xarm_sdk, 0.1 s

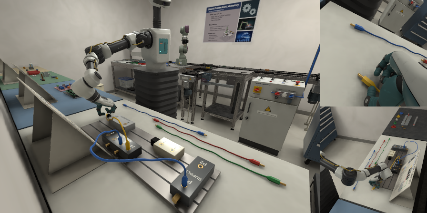R 229 -547 14, -14 2 -99, 5 100 2, 12, tips 17 27 106, 17 66 108, 6 43 74, -10 41 66, -22 40 59. Base. Camera 1021 -786 385, -73 57 -38, 62 79 0
arm.set_servo_cartesian([229.2, -546.6, 14.4, 179.1, -8.0, 177.3])
arm.set_gripper_position(110)
arm.move_thumb(17.3, 27.4, 106.4)
arm.move_index(17.3, 66.4, 107.9)
arm.move_middle(6.3, 43.3, 74.1)
arm.move_ring(-9.9, 40.5, 65.6)
arm.move_little(-21.6, 39.5, 59.3)
base.move(0.0, 0.0, 0.0)

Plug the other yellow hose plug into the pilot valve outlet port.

arm.set_servo_cartesian([229.1, -545.9, 2.5, 179.1, -8.1, 177.2])
arm.move_index(17.2, 66.2, 107.9)
arm.move_middle(6.3, 43.4, 74.3)
arm.move_ring(-9.9, 40.7, 65.7)
arm.move_little(-21.4, 39.5, 59.3)
base.move(-0.2, 0.0, 0.0)
